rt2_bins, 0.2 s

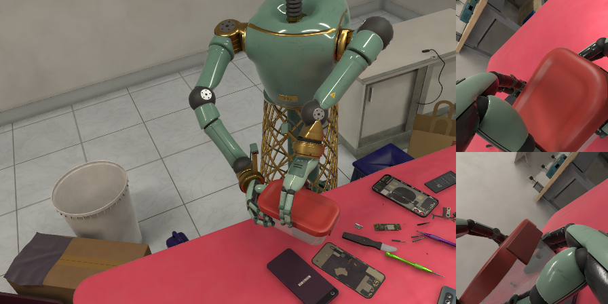R 518 85 808, 27 95 13, 96 -27 0, 73, tips 12 -2 105, 18 86 105, 3 82 106. L 527 131 839, 3 15 -99, -97 23 0, 81, tips 13 13 101, 18 -96 100, 3 -94 103. Camera 1122 276 1524, -68 -34 -65, -36 93 -10

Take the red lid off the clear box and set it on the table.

0 128 128 128 128 128 128 74 128 128 128 128 128 128 128 128 128 128 129 137 128 128 128 2 128 128 128 128 128 128 128 128 128
